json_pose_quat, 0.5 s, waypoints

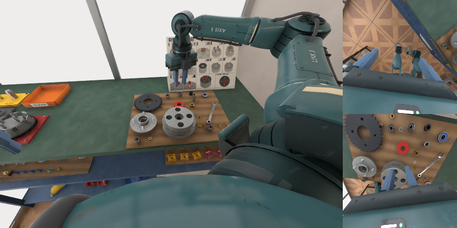R 444 -370 180, 0 0 -100, -19 -98 0, 28. L 377 177 261, 0 0 -100, 0 -100 0, 110. Base. Head -38 47. Camera 92 -49 484, 54 -42 -73, -61 -79 0
{"right": {"position": [0.444, -0.370, 0.180], "rotation": [0.002, -0.995, 0.096, 0.002], "gripper": 0.028}, "left": {"position": [0.377, 0.177, 0.261], "rotation": [0.000, 1.000, 0.001, 0.000], "gripper": 0.110}, "base": [0.000, 0.000, 0.000], "head": [-0.662, 0.814]}

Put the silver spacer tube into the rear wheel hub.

{"right": {"position": [0.461, -0.481, 0.091], "rotation": [-0.001, -0.990, 0.142, 0.002]}, "head": [-0.659, 0.813]}
